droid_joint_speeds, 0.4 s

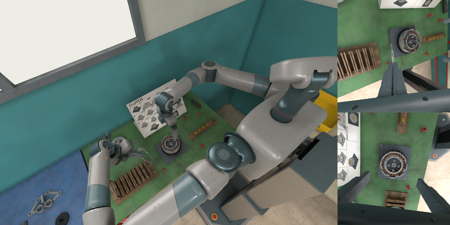R joints 86 -16 -85 88 86 -96 16, 427 246 261, 0 0 -100, -100 4 0, 122. L joints 87 93 -92 113 -64 77 14, 401 465 252, -2 -48 -88, -2 -88 48, 1. Torso joints 815. Base. Camera -1 473 1065, 53 -30 -80, -57 -82 -8

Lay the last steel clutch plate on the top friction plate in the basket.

[0.00, 0.00, 0.00, 0.00, 0.00, 0.00, 0.00, 0.05, -0.37, -0.23, -0.26, -0.29, 1.20, -0.33, -0.97, 1.00, 0.000, 0.000, 0.000, 0.000]
